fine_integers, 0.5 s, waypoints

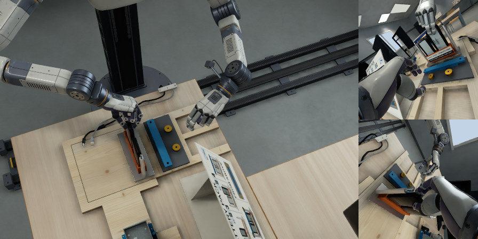R 502 -137 177, 43 0 -90, 0 100 0, 10, tips 15 34 124, 24 59 126, 7 59 125, -10 43 56, -22 42 51. L 544 83 110, 21 -45 -87, -37 79 -50, 37, tips 15 -22 124, 23 -74 125, 6 -75 125, -10 -40 66, -22 -39 59. Camera 1143 -249 1340, -45 20 -87, 37 93 2
50159,-13666,17725,40,26926,30,1047,1535,3366,12427,2399,5904,12553,663,5921,12512,-981,4270,5629,-2196,4157,5084,54379,8310,11012,-6379,28652,-7622,3695,1513,-2232,12359,2347,-7365,12483,617,-7488,12469,-996,-4035,6551,-2166,-3940,5900

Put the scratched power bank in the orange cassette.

50090,-13635,16530,48,26922,35,0,1698,4891,11907,2208,5131,12283,551,5224,12198,-991,4243,5626,-2131,4076,5157,54377,8326,11035,-6378,28652,-7622,4405,1454,-1701,12441,2346,-7630,12507,618,-7638,12578,-997,-4039,6633,-2155,-3943,6001
